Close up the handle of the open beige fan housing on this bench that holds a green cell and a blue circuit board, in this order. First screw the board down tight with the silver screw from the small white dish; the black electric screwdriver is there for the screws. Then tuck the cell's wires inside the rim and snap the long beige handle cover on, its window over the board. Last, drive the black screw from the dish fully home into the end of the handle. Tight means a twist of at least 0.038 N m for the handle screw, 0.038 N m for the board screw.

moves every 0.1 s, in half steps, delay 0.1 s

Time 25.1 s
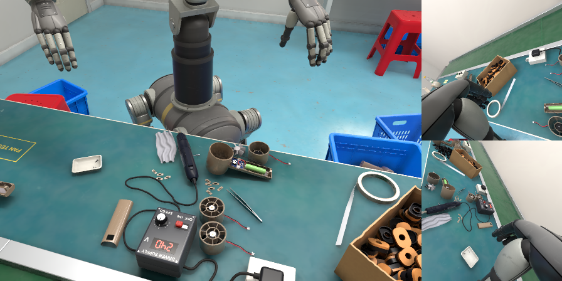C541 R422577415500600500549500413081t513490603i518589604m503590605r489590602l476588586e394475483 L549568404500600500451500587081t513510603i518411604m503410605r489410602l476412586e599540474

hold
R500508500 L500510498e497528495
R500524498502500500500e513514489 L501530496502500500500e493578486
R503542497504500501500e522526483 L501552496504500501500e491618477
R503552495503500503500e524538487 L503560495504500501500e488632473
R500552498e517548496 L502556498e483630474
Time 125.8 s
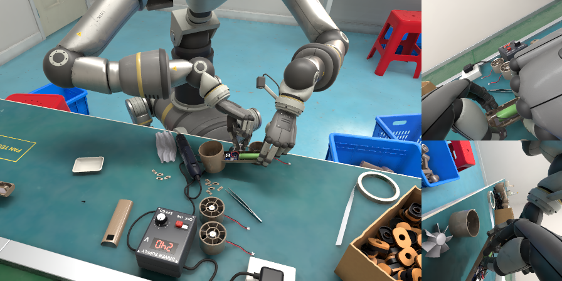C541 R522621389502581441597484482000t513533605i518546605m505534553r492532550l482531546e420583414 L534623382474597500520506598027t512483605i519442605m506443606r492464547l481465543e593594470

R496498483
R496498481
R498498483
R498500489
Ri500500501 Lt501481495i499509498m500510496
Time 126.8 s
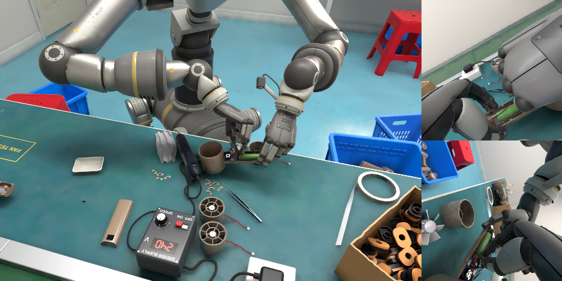C541 R521621384502581441597484481000t513532605i517544605m505534553r492532550l482531546e419582413 L534623382474597500520506598027t513482604i519442605m507443606r492464547l481465543e593594470

R506500528i501506501
R505500530i500501500 Lt500484496i499508498m499508497
R500500527i500497499
R498498518
hold
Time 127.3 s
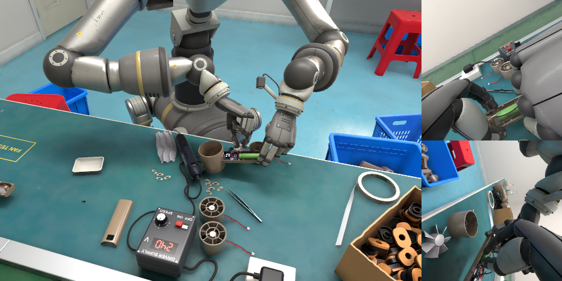C541 R522621391501581441597484481000t512533605i518548606m505534553r492532550l482531546e420584414 L534623382474596500520506598027t513483604i518442605m507443606r492464547l481465543e593594470

Ri500499500
hold
R498496498
R495490495
R494488490
R497490487500498500500
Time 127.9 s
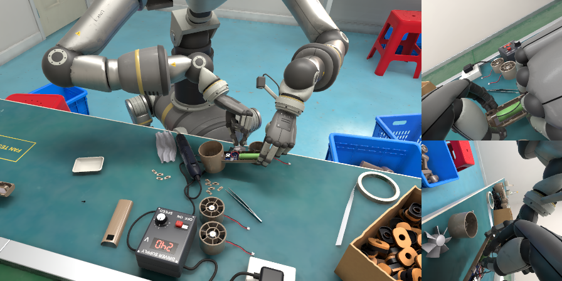C541 R521619391501581441597484481000t512533605i518546605m505534553r492532550l482531546e419583414 L534623382474597500520506598027t513483604i518442605m506443606r492464547l481465543e593594470

R498494483
R498496481
R498500481
R498502481
R500504484
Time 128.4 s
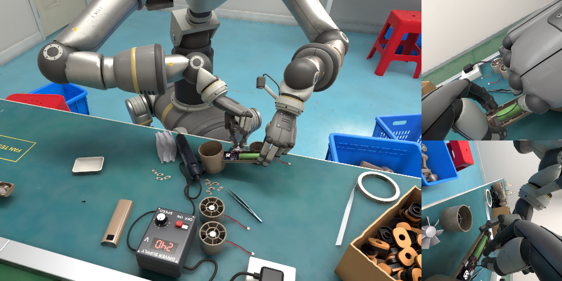C541 R520618387502581441597484482000t512533605i518546605m505534553r492532550l482531546e418581413 L534623382474597500520506598027t513483604i518442605m506443606r492464547l481465543e593594470

R499506485
R499512487
R500514490
R501512494
hold
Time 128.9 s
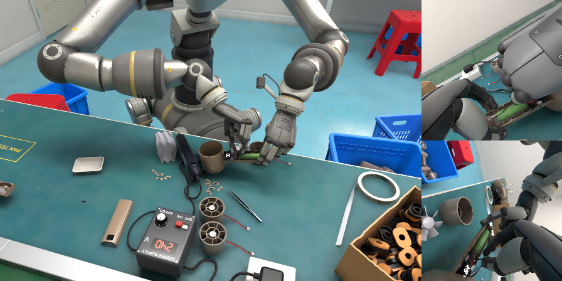C541 R520621383502581441597484482000t512533605i518546605m505534553r492532550l482531546e418581413 L534623382474597500520506598027t513483604i518442605m506443606r492464547l481465543e593594470

hold
hold
R484480515
R469460526 L500502500
R453454526508500500500 L504508501503500507500
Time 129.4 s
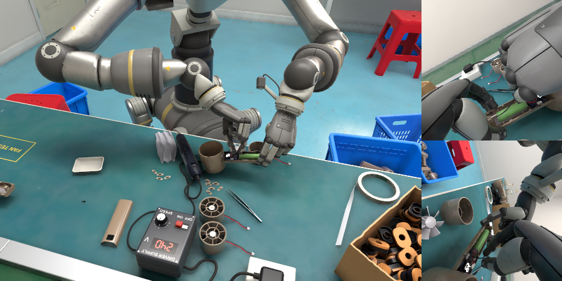C541 R517617385502581441597484482000t512533605i518546605m505534553r492532550l482531546e415578414 L534623382474597500520506598027t513483604i518442605m506443606r492464547l481465543e593594470

R442462520520498501500 L508518500503500515500
R440468513526496502500 L513526499504500519500
R444472510524496501500 L511524498504500519500
R466484507516496502500 L511522498504500519500
R487494501 L511522498504500519500
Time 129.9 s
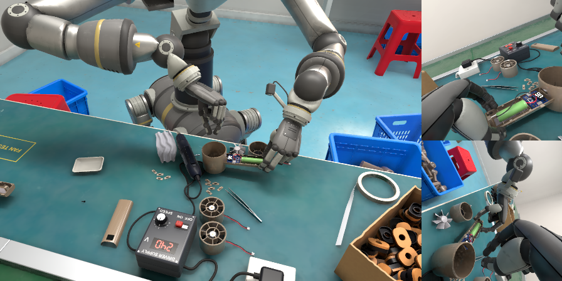C541 R503609390502590456598489482000t512533605i518546605m505534553r492532550l482531546e402561420 L536628382459591503519505598027t512483604i518442605m506443606r492464547l481465543e594598473

R498500500502500500500 L511522498504500519500
L509520498504500517500
R500500500 L506516499504498517500
L506516499504498519500
L506516499502500517500
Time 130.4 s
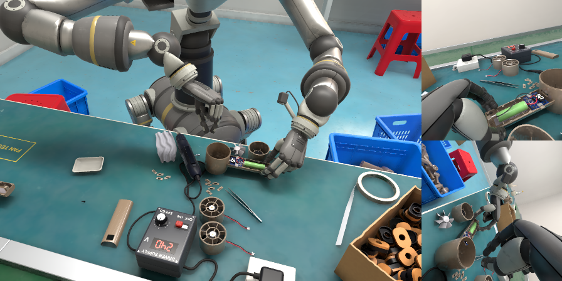C541 R503609390502590457598489482000t512533605i518546605m505534553r492532550l482531546e402560420 L538633381444582506518505598027t512482604i518442605m506443606r492464547l481465543e592601476

L504512499501500515500
L502506498
L500504500502500502500
hold
hold
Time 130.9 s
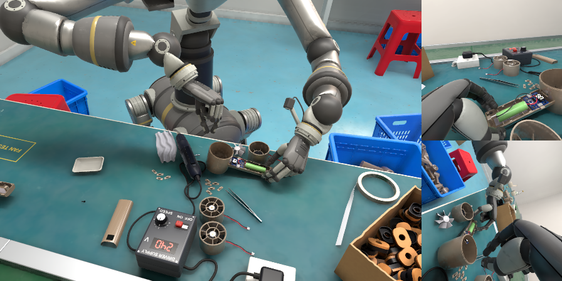C541 R503609390502590457598489482000t512533605i518546605m505534553r492532550l482531546e402560420 L539635381438578507517505598027t512482604i518442605m506443606r492464547l481465543e591602476

Rt501464501i496539500m500502508r500502506l500501503
Rt501463500i497537500
Rt501469499i496530498
Rt500481496i497515496m500502503r500501501
Rl500500501
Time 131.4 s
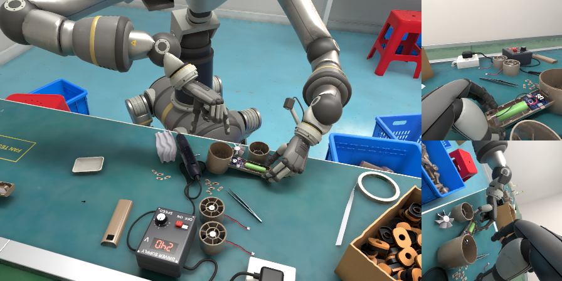C541 R503609390502590457598489482052t513496605i514584605m505536561r492533555l482532549e402560420 L539635381438578507517505598027t512482604i518442605m506443606r492464547l481465543e591602476

hold
Rr499500500
Li500507498m499509496
hold
R487502487506498501500t500503501i500497501 Lt501492499i500504500m499505499
R465502463516498502500t500507501i500494501 Lt500501500i499500500m501500500
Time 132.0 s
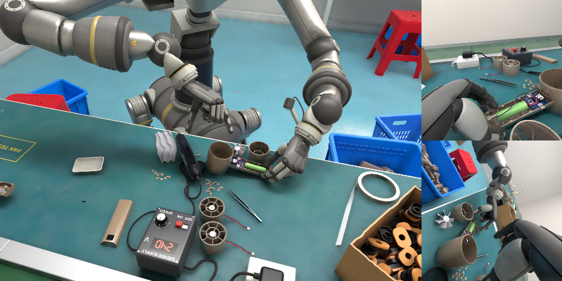C541 R503609390502590457598489482061t513489603i513589604m505537562r491534555l482532550e402560420 L539635381438578507517505598027t512482604i519442605m506443605r492464547l481465543e591602476

R445502442524496503500t500509499i500491498 Li499500500m500499500
R434502431528496502500t500510494i500490493 Li499499500
R429504426531496501500t500511489i500490489 Lt500500499i500499500m500499500
R429504424533494501500t500511488i500491489 Lt500501500i500498500m500499500
R429504424532494503500t500506497i500497499 L500500500t500504500i500496500m501496500
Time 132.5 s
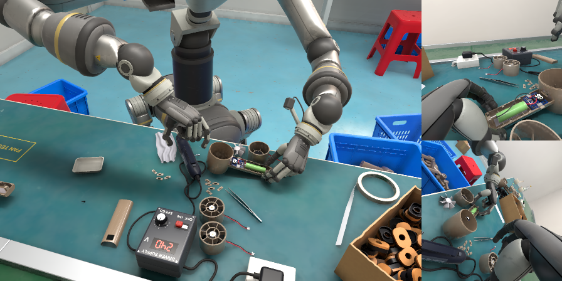C541 R487611373501598480599496483038t513505597i513573596m505537562r491534555l482532550e398553423 L539635381438578507517505598031t512485604i518440605m506441606r492464547l481465543e591602476

R429506426528494502500t500510498i501491498m500500498r500500499l500501499
R428508428522496501500t499500498i500498498m501500500r500500501l500501501 L504492501t500501500i501498500m500495500r500500501l500500501
R428512430512498501500t500501499i500499499r501500500l501500501 L512478501t501499500i501499500m499497500r500502505l500500503
R428514430506498499500t500508497i501491495m500500499r500500499l501500499 L519472498501500506500t501498500r500501504l500501503
R427520432t500500498i500501498m500500501r500501500l501500500e521516480 L524480495505502515500i501499500r500501503l501502505
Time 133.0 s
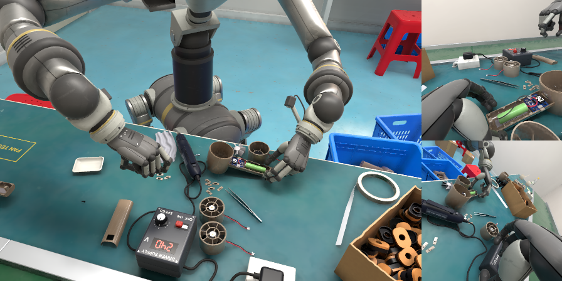C541 R468613354500600499599500487029t513511593i513568593m506537562r492534555l482533550e403558418 L540632381438578507517505598038t512487604i519437605m506435606r492465549l481465545e593601477

R438530441r500500501 L524492493507502522500r500502503
R455546455i499507501m500500501r500500501l500500501 L524496493509502525500m499501499r500502503l500500502
R473554475 L521498497509502525500l500500501
R488552489 L522500495511502525500l500500501
R497538497 L522502495511502525500r500499502l501501502
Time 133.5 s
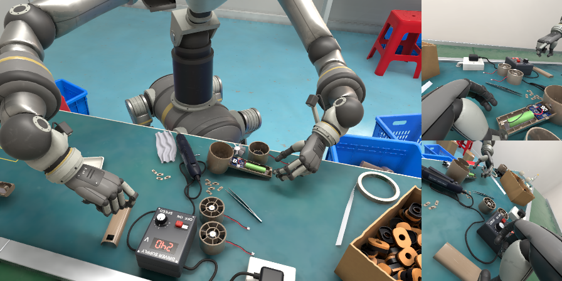C541 R456623343501600501599499487029t513511590i513568591m505537562r492534556l482533550e408564414 L546629380424563513518502598037t512486604i520436605m505436605r492467554l482467549e591601474

R500520500 L522500495509502525500r500499501l500500501
L517500498508500520500l500500501
L509500498504500511500r500500501
hold
hold
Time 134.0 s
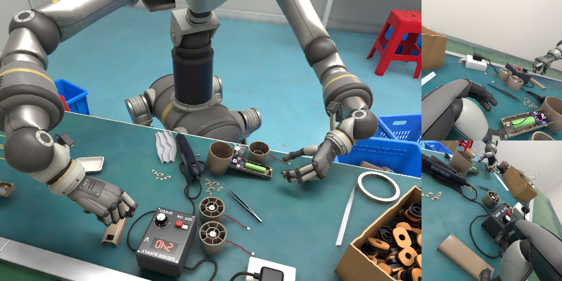C541 R455627342500600500599500487029t513511590i513568591m505537562r492534556l482533550e409565414 L550629379414549517519499598037t512486604i520436605m505436605r492467555l482467550e588601472

hold
R500518502t500502500i500497500
R498538502500498502500t500505499i500495499
R496548501t500501500i500499500
R496544501t500502500i500497500
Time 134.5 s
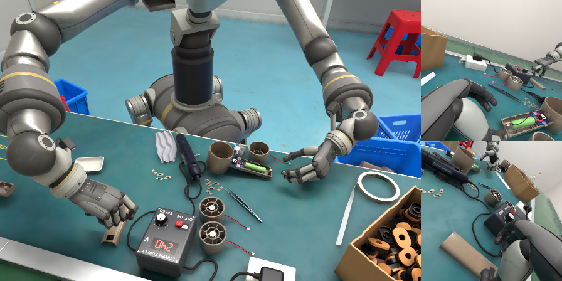C541 R455631343500600500599500488026t513513590i513566591m505537562r492534556l482533550e410567414 L550629379414549517519499598037t512486604i520436605m505436605r492467556l482467550e588601472

R496534501t500499501i500500501
R496526501
R496514499i500501500
R498504500
hold
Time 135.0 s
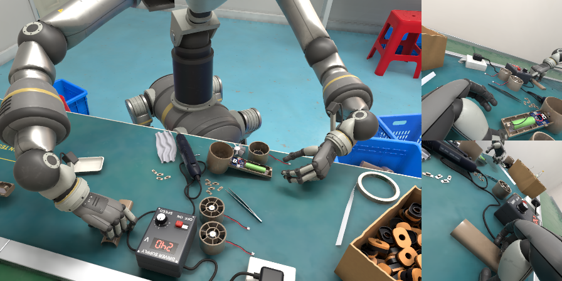C541 R454639343499600500599501488025t513513591i513565592m505537562r492534556l482533550e412570413 L550629379414549517519499598037t512486604i520436605m505436605r492467556l482467550e588601472

hold
hold
hold
R500502500
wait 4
R500502500
R500504500
hold
hold
hold
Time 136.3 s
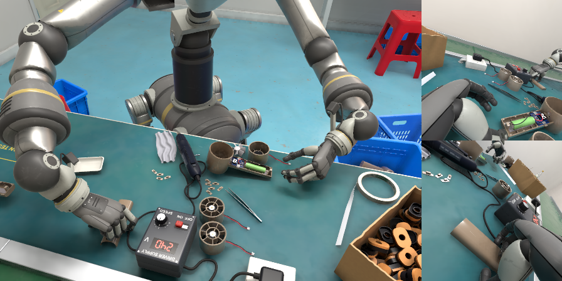C541 R454639343500600500599500488025t513513591i513565591m505537562r492534556l482533550e412571413 L550629379414549517519499598037t512486604i520436605m505436605r492467556l482467550e588601472

Rt501504500i500497501
Rt501505500i500495501
hold
Ri500495500
R498502502i501495500
Rt500501500i501495500
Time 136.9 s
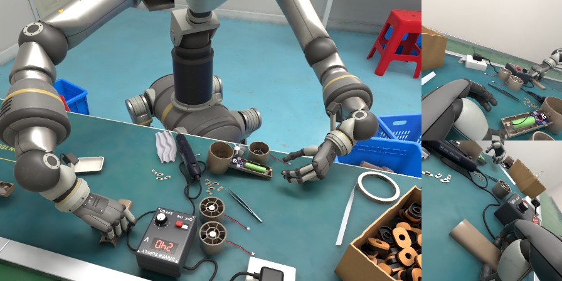C541 R454639343500600500599500488018t514518591i514560591m505537562r492534556l482533550e412571413 L550629379414549517519499598037t512486604i520436605m505436605r492467556l482467550e588601472

Rt499499499i500499499
Rt500502499i500497499m500500498r500500498l500500498
Rm500500497
Rt501504499i501496499r500500497
Rt501504499i501495499m500500497l501500498
Rt500504499r500500498
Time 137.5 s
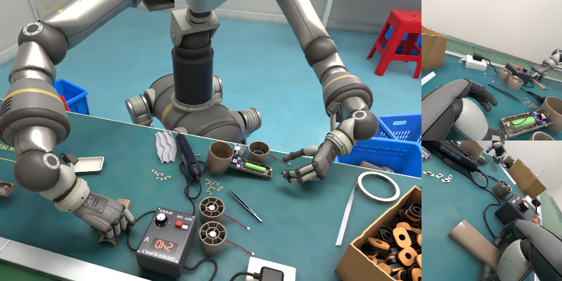C541 R454640343499600500599501488017t514518591i514559591m505537559r492534553l482533548e412571413 L550629379414549517519499598037t512486604i520436605m505436605r492467556l482467550e588601472

Rm500500497r500500498l501500498
Rr500500498l500500498 Li500499500
Lt500506501i499492501m500508497
Rm500500498r500501498l500501498 Lt500514501i496484501m499521483
Lt500521500i496479499m500526466
Lt500519498i495483498m501517467
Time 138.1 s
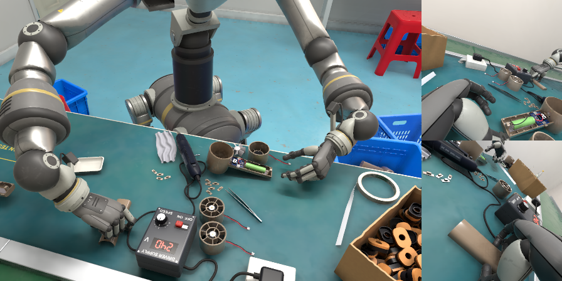C541 R454639343499600500599501488017t514518591i514559591m505537555r492534550l482534545e412571413 L550629379414549517519499598044t512495605i518424607m504452595r492467556l482467550e588601472

Li496490498m501506476
Rr500501499
Lm500501495
hold
R500498500 Lt500494501i499507501
R500490500 Lt500491501i499511502m500500499
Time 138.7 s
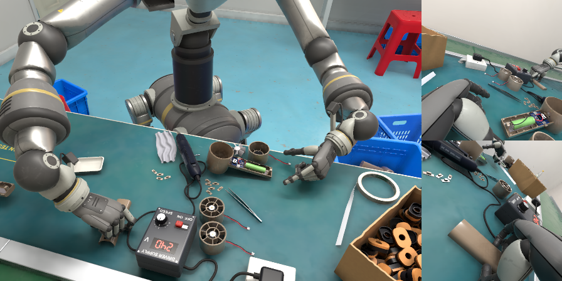C541 R454639343499600500599501488017t514518591i514559591m505537555r492535548l482534544e412570413 L550629379414549517519499598060t512510603i513411604m505464563r492467556l482467550e588601472

R500476500 Li500510501
R500458502 Lt500494500i500507500
R505446507500506500500 Lt500495500i500505500
R516444518498518502500 Lt500494500i500506500
R530448529497530503500 Lt500494500i500506500
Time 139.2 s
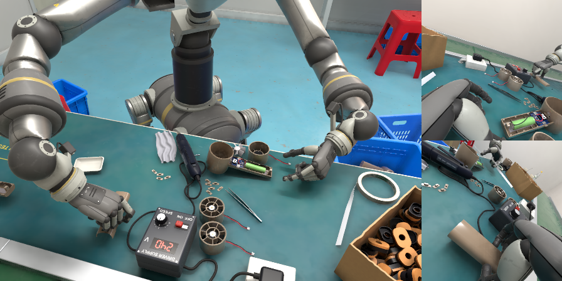C541 R454632344499600500599501486017t514518591i514559591m505537555r492535548l482534544e408566415 L550629379414549517519499598043t512500604i512424605m505464562r492467556l482467550e588601472

R537456535497534503500 Lt500495500i500506500
R539464536497536503500 Lt500496500i500506500
R539468536497538503500 Lt500496500i500506500
R539468536497538503500 Lt500496500i500505500
R541468534497538503500 Lt500496500i500505500
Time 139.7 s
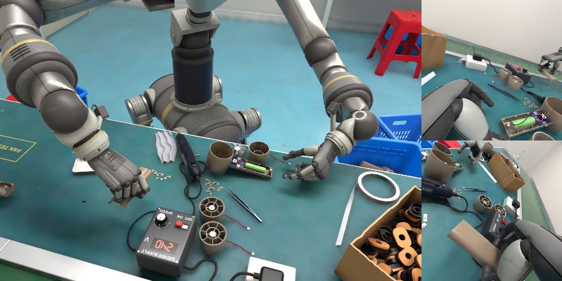C541 R464619353494600497589504454017t514518591i514559591m505537555r492535548l482534544e398554423 L550629379414549517519499598030t512492604i513434605m505464562r492467556l482467550e588601472

R544472533497538503500 Lt500495500i500505500
R544480531497538503500 Lt500496500i500505500
R546488531497538503500 Lt500495500i500504500
R551492530497538503500 Lt500496500i500504500
R553494530497538503500 Lt500496500i500504500
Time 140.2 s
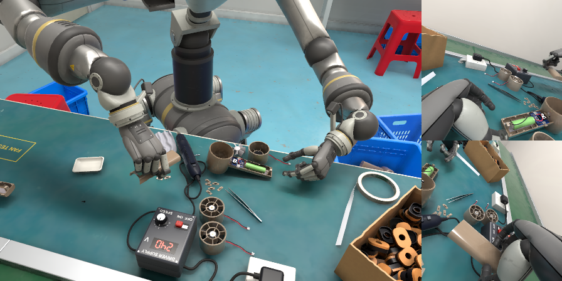C541 R476614362490599497568505427017t514518591i514559591m505537555r492535548l482534544e400555421 L550629379414549517519499598020t512485604i513441605m505464562r492467556l482467550e588601472

R553496530497538503500 Lt500496500i500504500
R553496529497538503500e541540464 Lt500496500i500504500
R551496528497538505500e550542460 Lt500496500i500505500
R551496528497538505500 Lt500496500i500505500
R553498530497538503500 Lt500496500i500505500
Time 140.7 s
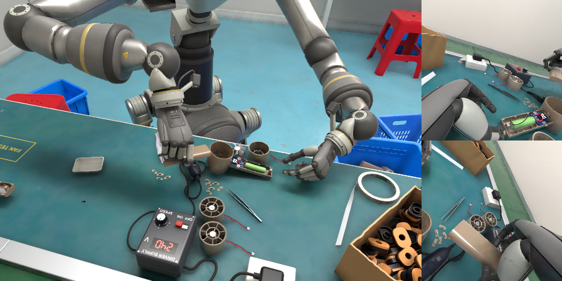C541 R490612370485599498539504408017t514518591i514559591m505537555r492535548l482534544e411566412 L550629379414549517519499598012t513480604i513447605m505464562r492467556l482467550e588601472

R553498530497536503500 Lt500496500i501505500
R556500531497536505500 Lt500496500i501505500
R563504529497536505500 Lt500495500i501505500
R580516527499534506500e616550467 Lt500495500i500505500
R593530523499530506500e627548476 Lt500495500i500505500
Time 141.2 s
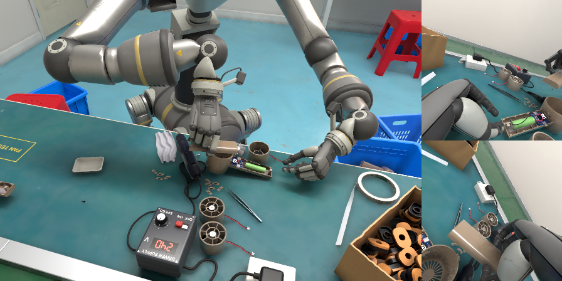C541 R505613378482598501506502400017t514518591i514559591m505537555r492535548l482534544e436580403 L550629379414549517519499598002t513474604i514454606m505464562r492467556l482467550e588601472

R600534521497528503500e625520473 Lt500495500
R590538521498526502500e611484470 Lt500495500
R566544515498518502500e583472476 Lt500495500
R539552511500512502500e553492494 Lt500495500
R513548505e522512503 Lt500497499i500503499
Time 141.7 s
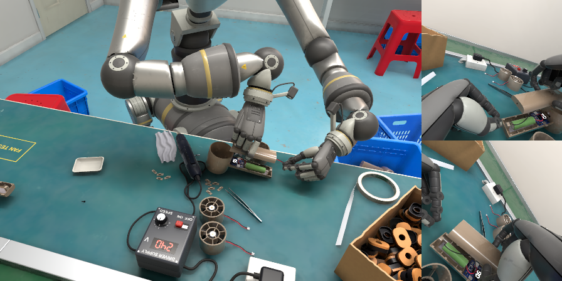C541 R526622383480598503485500401017t514518591i514559591m505537555r492535548l482534544e459580398 L550629379414549517519499598000t513468605i514457605m505464562r492467556l482467550e588601472

R500538502500502500500e503516507 Lt501489496i502511496m500500499r500499498l500500498
R496522501 Lt500495498i501506498m500500497r500500497
hold
Lm500500497r500500498l501500498
Lm500500498r500499498
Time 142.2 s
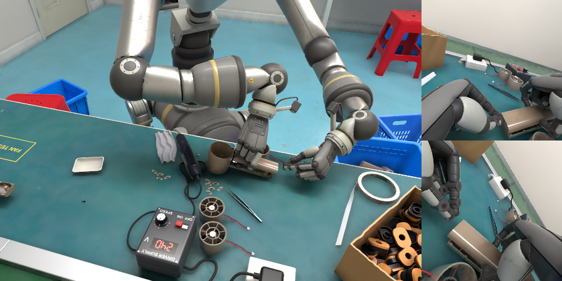C541 R527630384479598504482500402017t514518591i514559591m505537555r492535548l482534544e461582398 L550629379414549517519499598000t512467605i514458605m505464559r492467553l482467548e588601472

Ll500499498
Lt501496498
R500498500 L498506502499502496500i501504498m500500499
R500496500 L494514501498506491500
R502492500t501504499m500501499l500501500 L488520499495510485500i501504499
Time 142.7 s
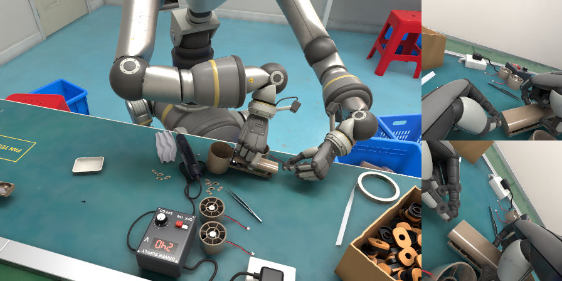C541 R527629384479598504482500402017t514518591i514559591m505537555r492535548l482534544e461582398 L549630379416551518521499598000t513467604i514458605m505464557r492466551l482466546e588600471

R502492498 L484524500494512480500t500496499
R502494498 L483522502495510485500i501504499
L487520503
L489512502
R498500502 L487506503
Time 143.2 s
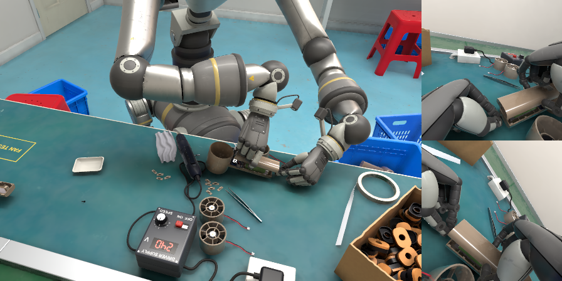C541 R528628384479598504482500402018t515518591i514559591m505538554r492535548l482535544e462582398 L546635380423560521527500596000t512467604i515458605m505464557r492466551l482466546e586600469

R494500501 L483504504
R489500502 L483504504
R487500501 L483504504
R487500503 L483504504
R491500502 L487504503
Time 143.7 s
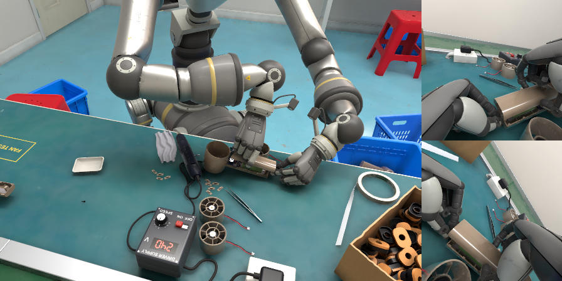C541 R525628384479598504482500402018t515518591i514559591m505538554r492535548l482535544e459582398 L542636380424561521527500596000t512467604i515459605m505464557r492466551l482466546e585601470

hold
R498500500 L506498501503500505500
L518488500504496509500
R498502500 L525480500504490517500t500496498i500502499
R498504500 L522476501505486524500e511506515
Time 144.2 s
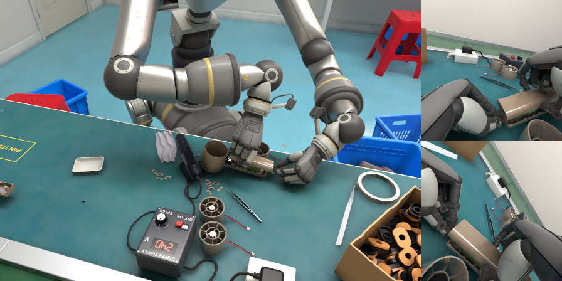C541 R525628384479598504482500402018t515518591i514559591m505538554r492535548l482535544e458582398 L544633380419555520524500597000t512467604i515459605m505464557r492466551l482466546e586602471

R498506502 L512484501505488522500e508506512
R498508500
hold
L502500500
hold
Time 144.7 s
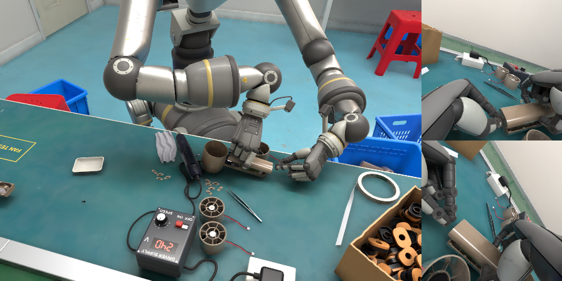C541 R524630384479598504482500402018t515518591i514559591m505538554r492535548l482535544e458582399 L546631380413547517519500598000t512468604i515460605m505464557r492466551l482466546e587603473

hold
R500502502
R495506505499502496500
R492510506498502491500 Lt500496498i500500499
R491514504
R494514501
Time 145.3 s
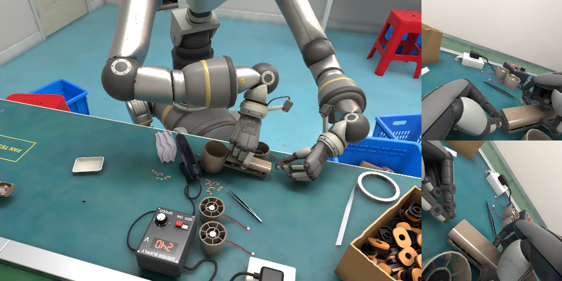C541 R523631385482598503481500402018t515518591i514559591m505538554r492535548l482535544e456583399 L546631380413547517519500598000t512468604i515460605m505464557r492466551l482466546e587603473

R496510501
hold
R500500500 Li500499500
hold
L500500500
R500500498
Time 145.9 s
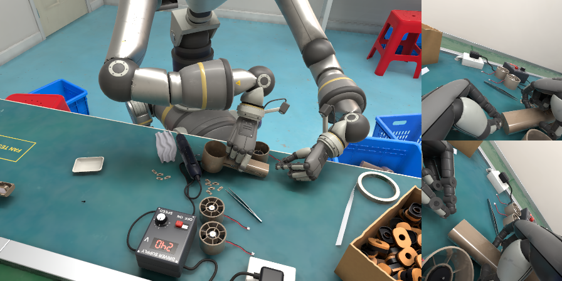C541 R522633385483598503481500402018t515518591i514559591m505538554r492535548l482535544e455584400 L546631380413547517519500598000t512469603i515460604m505464557r492466551l482466546e587603473

R498500498
R498502498
R498502500
R498504502 Lt500496499
hold
hold
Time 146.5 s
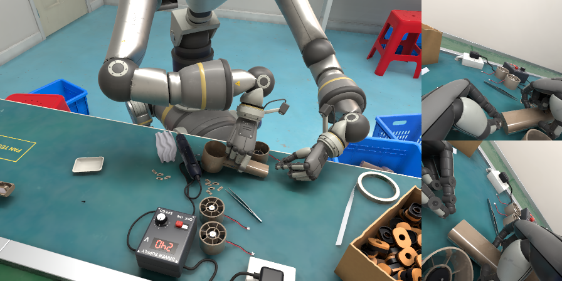C541 R522633385483599503481500402018t515518591i514559591m505538554r492535548l482535544e455584400 L546631380413547517519500598000t512469604i515460604m505464557r492466551l482466546e587603473

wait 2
R500500500
R500498500498500498500
hold
R500498500
R500498500
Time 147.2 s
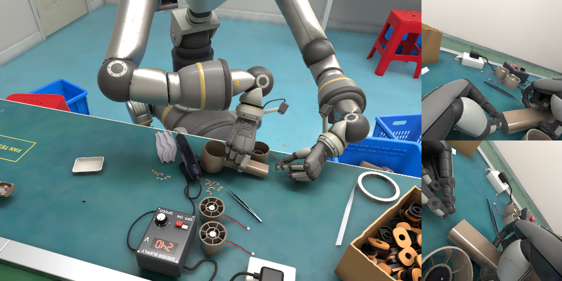C541 R522633385484599502481499402018t515518591i514559591m505538554r492535548l482535544e454584400 L546631380413547517519500598000t512469604i515460605m505464557r492466551l482466546e587603473

hold
Li501499500
Li501499500
hold
hold
R500500498500498498500
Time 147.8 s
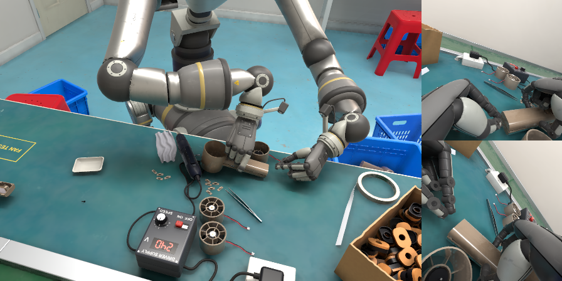C541 R522633385484599502481499402018t515518591i514559591m505538554r492535548l482535544e454584400 L546631380413547517519500598000t512469604i516460605m505464557r492466551l482466546e587603473

R498500498502496498500
R498500500502496500500
R498500500500496500500
hold
Rt499504498
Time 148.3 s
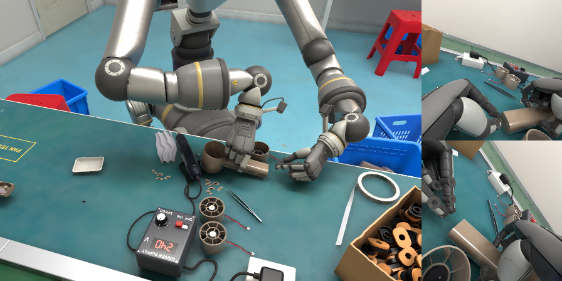C541 R522633385485599503484500401018t515518591i514559591m505538554r492535548l482535544e453584400 L546631380413547517519500598000t512469604i516460605m505464557r492466551l482466546e587603473

hold
hold
hold
hold
R500502500
hold
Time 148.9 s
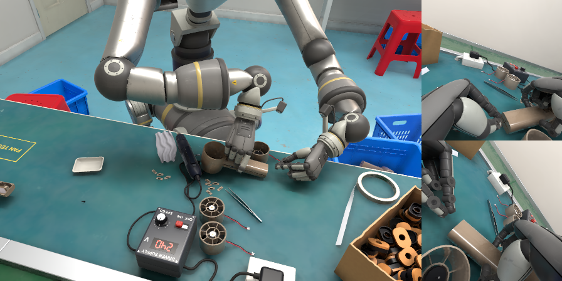C541 R522633385485599503484500401018t515518591i514559592m505538554r492535548l482535544e453584400 L546631380413547517519500598000t512469604i516460605m505464557r492466551l482466546e587603473

R500504500
R498504500
R498504500
R498504500
hold
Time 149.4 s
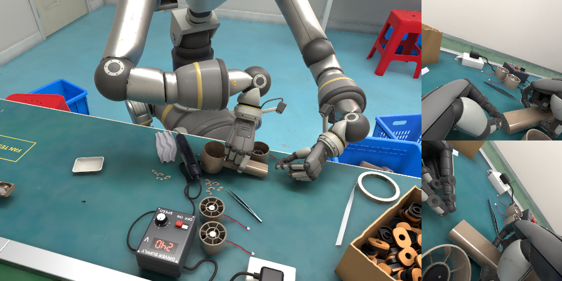C541 R522633385485599503484500401018t515518591i514559592m505538554r492535548l482535544e453584400 L546631381413547517519500598000t512469604i516460605m505464557r492466551l482466546e587603473

hold
Li499500500
hold
Li500500499
R498504500
hold
R498500500e499492496
R498496500
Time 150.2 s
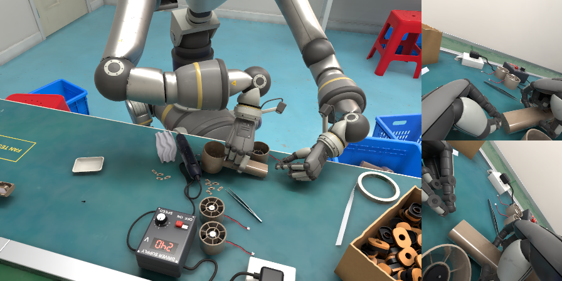C541 R522633385485599502484500401018t515518591i514559591m505538554r492535548l482535544e453584400 L546631381413547517519500598000t512468604i516460605m505464557r492466551l482466546e587603473

R498494500
R500492500
hold
hold
R500498500
